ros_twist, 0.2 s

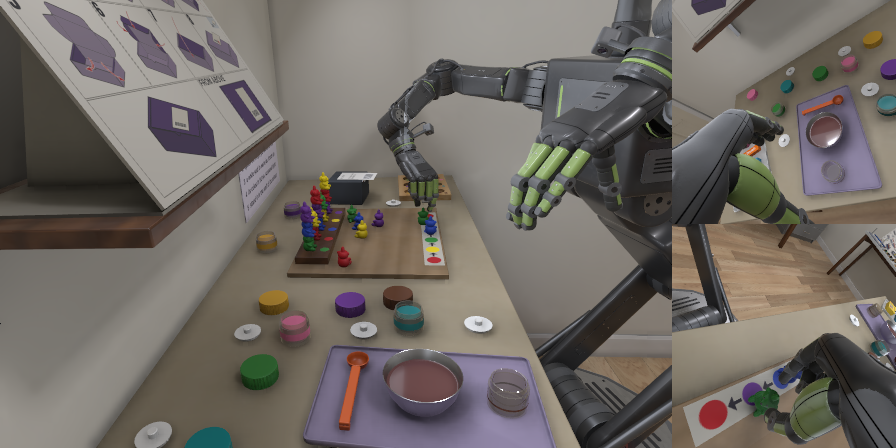R 351 -212 67, -1 0 -100, -35 94 0, 19, tips 15 23 124, 15 70 126, 7 44 74, -9 40 66, -21 39 60. L 397 400 273, 0 0 -100, -100 0 0, 96, tips 15 12 123, 21 -106 124, 4 -106 125, -13 -107 122, -28 -104 102. Base. Camera 714 834 458, -12 -92 -37, -99 15 -6

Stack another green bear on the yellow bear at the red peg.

right_twist: {linear: {x: 0.000, y: 0.001, z: -0.075}, angular: {x: 0.02, y: 0.01, z: 0.01}}
right_gripper: {position: 0.013}
right_thumb: {thumb_x: 0.000, thumb_y: 0.006, thumb_z: 0.000}
right_index: {index_x: 0.000, index_y: -0.017, index_z: -0.005}
right_middle: {middle_x: 0.000, middle_y: 0.000, middle_z: 0.000}
right_ring: {ring_x: 0.000, ring_y: 0.000, ring_z: 0.000}
right_little: {little_x: 0.000, little_y: 0.000, little_z: 0.000}
left_twist: {linear: {x: 0.000, y: 0.000, z: 0.000}, angular: {x: 0.00, y: 0.00, z: 0.00}}
left_gripper: {position: 0.096}
left_thumb: {thumb_x: 0.000, thumb_y: 0.000, thumb_z: 0.000}
left_index: {index_x: 0.000, index_y: 0.000, index_z: 0.000}
left_middle: {middle_x: 0.000, middle_y: 0.000, middle_z: 0.000}
left_ring: {ring_x: 0.000, ring_y: 0.000, ring_z: 0.000}
left_little: {little_x: 0.000, little_y: 0.000, little_z: 0.000}
cmd_vel: {linear: {x: 0.000, y: 0.000}, angular: {z: 0.00}}
